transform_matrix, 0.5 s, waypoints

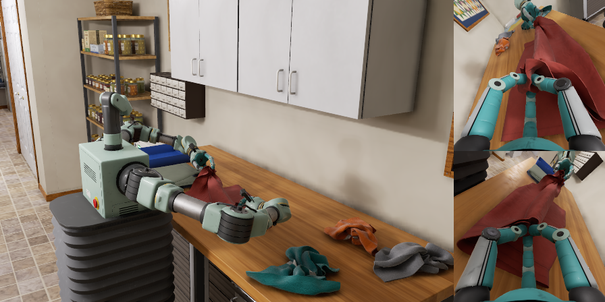R 434 -220 92, -1 95 -32, 100 3 6, 3, tips 0 -12 143, 7 2 143, -8 1 144. L 517 138 130, 0 -95 -30, -100 2 -6, 5, tips 0 8 145, 9 -6 145, -13 -4 144. Base. Camera -447 -1469 765, 53 80 -28, 84 -55 1
right matrix: -0.066 0.998 -0.007 0.434 0.317 0.027 0.948 -0.220 0.946 0.060 -0.318 0.092; gripper: 0.003; thumb: 0.000 -0.012 0.143; index: 0.007 0.002 0.143; middle: -0.008 0.001 0.144
left matrix: -0.058 -0.998 0.001 0.517 -0.298 0.016 -0.954 0.138 0.953 -0.056 -0.298 0.130; gripper: 0.005; thumb: 0.000 0.008 0.145; index: 0.009 -0.006 0.145; middle: -0.013 -0.004 0.144
base: 0.000 0.000 0.000

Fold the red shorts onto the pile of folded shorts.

right matrix: -0.085 0.996 0.000 0.457 0.366 0.031 0.930 -0.221 0.927 0.079 -0.367 0.073; gripper: 0.020; thumb: 0.000 0.007 0.130; index: -0.020 -0.012 0.120; middle: 0.021 -0.012 0.120
left matrix: -0.075 -0.997 0.005 0.555 -0.338 0.021 -0.941 0.137 0.938 -0.073 -0.339 0.096; gripper: 0.024; thumb: 0.000 -0.016 0.128; index: -0.022 0.013 0.118; middle: 0.017 0.010 0.121
